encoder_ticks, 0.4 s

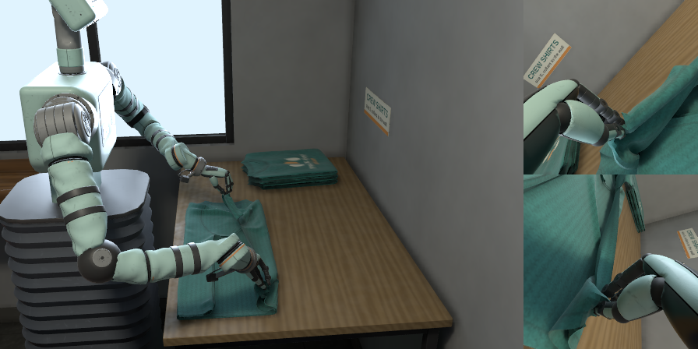R joints 12 36 -21 88 84 -54 -64, 467 -230 60, 43 0 -90, 23 97 11, 0, tips 12 29 105, 18 41 105, 2 40 106. L joints 12 56 -54 123 0 -70 102, 391 230 111, 35 0 -94, -94 0 -35, 0, tips 11 -32 105, 18 -41 105, 3 -40 106. Torso joints 356. Base. Camera 352 -1413 856, 9 92 -38, 100 -10 0
2188,2454,1813,3053,3003,1434,1316,0,12,29,105,18,41,105,2,40,106,2183,2688,1437,3444,2050,1252,3209,0,11,-32,105,18,-41,105,3,-40,106,356,0,0,2048

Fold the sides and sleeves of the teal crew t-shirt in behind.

2150,2441,1819,3057,2991,1476,1255,0,15,53,96,16,26,98,4,32,102,2121,2664,1402,3402,1885,1291,3278,0,18,-71,80,14,-16,89,5,-25,96,357,0,0,2048
